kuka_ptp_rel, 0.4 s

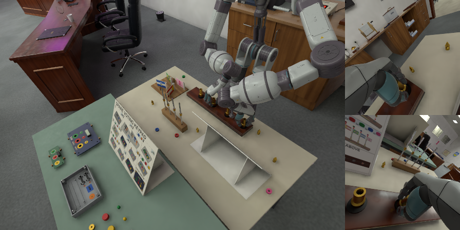R joints 29 9 -63 106 -15 -105 82, 481 115 59, 0 -1 -100, 91 -42 1, 20, tips 21 37 153, 33 76 154, 9 77 154. L joints 74 52 -101 97 84 -97 -160, 478 363 58, 0 -1 -100, 89 -46 1, 19, tips 22 -37 153, 33 -77 154, 9 -76 154. Torso joints 565. Base. Camera 1160 815 1017, -31 -61 -73, -80 58 -14

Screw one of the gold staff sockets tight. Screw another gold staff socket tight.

R: PTP_REL {A1 1.08, A2 2.70, A3 -1.47, A4 1.65, A5 3.10, A6 4.86, A7 -4.74}
R: GRIP(22.1)
R: SET_thumb({thumb_x 0.1, thumb_y -8.9, thumb_z 2.0})
R: SET_index({index_x 0.8, index_y 4.7, index_z 1.2})
R: SET_middle({middle_x 0.3, middle_y 5.6, middle_z 1.8})
L: PTP_REL {A1 -0.37, A2 0.22, A3 0.76, A4 -2.03, A5 4.22, A6 1.51, A7 5.22}
L: GRIP(21.8)
L: SET_thumb({thumb_x 0.9, thumb_y 9.4, thumb_z 2.4})
L: SET_index({index_x 0.7, index_y -5.5, index_z 1.4})
L: SET_middle({middle_x 0.0, middle_y -3.7, middle_z 0.7})
